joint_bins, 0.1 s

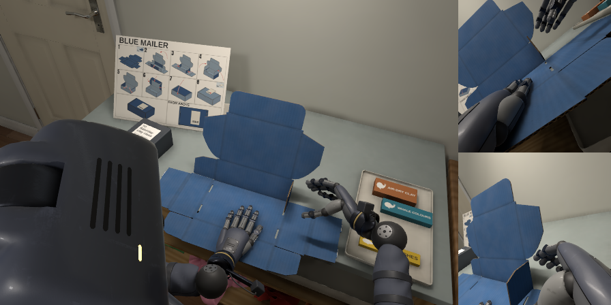R joints 23 35 -16 88 95 -51 6, 585 -165 883, -5 88 -48, 98 14 16, 84, tips 15 -2 124, 21 97 125, 4 96 126, -13 97 122, -27 93 108. L joints 20 12 -72 105 -39 -82 76, 460 -30 744, 46 1 -89, -89 -3 -46, 28, tips 50 -106 74, 26 -144 96, 3 -154 102, -18 -145 97, -40 -122 85. Torso joints 642. Base. Camera -27 -184 1601, 67 28 -69, 40 -92 1

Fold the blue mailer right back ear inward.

127 134 128 134 137 121 114 255 128 128 128 128 128 128 128 128 128 128 128 128 128 128 128 128 128 128 128 128 128 128 35 128 128 128 128 128 128 128 128 128 128 128 128 128 128 128 128 128 128 128
